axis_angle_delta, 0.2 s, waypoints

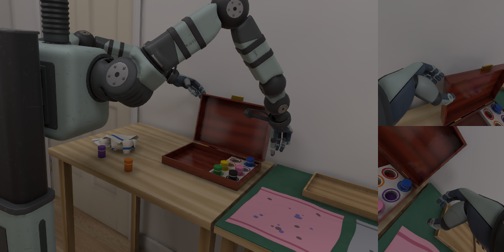R 430 -542 127, 1 -1 -100, 98 -22 1, 40, tips 12 13 105, 20 65 106, 5 65 105, -8 34 55. L 607 -181 230, -15 -81 -57, -99 16 3, 46, tips 13 -10 104, 18 -68 105, 3 -69 105, -10 -69 102. Base. Camera -525 -651 470, 87 39 -30, 43 -90 8

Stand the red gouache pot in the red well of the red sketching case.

right rotation: 0.07 0.07 1.00 0.6; gripper: 4.0; thumb: 0.0 0.0 0.0; index: 0.0 -0.1 0.0; middle: 0.0 -0.1 0.0; ring: 0.0 0.0 0.0
left position: -0.1 -1.4 -0.9; gripper: 4.6; thumb: 0.0 0.0 0.0; index: 0.0 -0.1 0.0; middle: 0.0 0.0 0.0; ring: 0.0 0.0 0.0
base: 0.0 0.0 0.0
